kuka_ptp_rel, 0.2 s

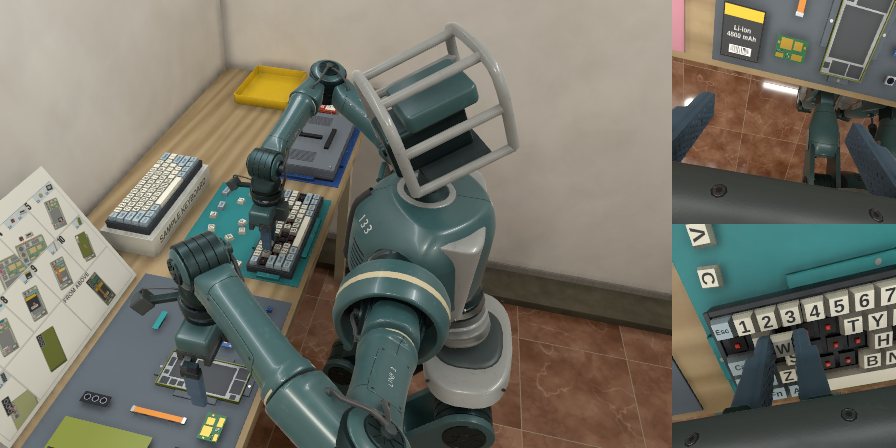R joints 109 36 -106 121 -79 78 -97, 359 -105 48, 0 0 -100, 0 -100 0, 18. L joints 10 111 18 125 -57 99 -141, 289 344 205, 0 0 -100, 0 -100 0, 110. Torso joints 263. Base. Camera 35 795 887, 14 -76 -64, -97 -22 4

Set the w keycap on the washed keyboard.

R: PTP_REL {A1 -0.35, A2 -0.10, A3 -0.26, A4 -0.03, A5 -0.48, A6 -0.28, A7 0.10}
R: GRIP(13.7)
L: PTP_REL {A1 0.06, A2 -0.05, A3 -0.03, A4 0.01, A5 -0.02, A6 0.04, A7 0.01}
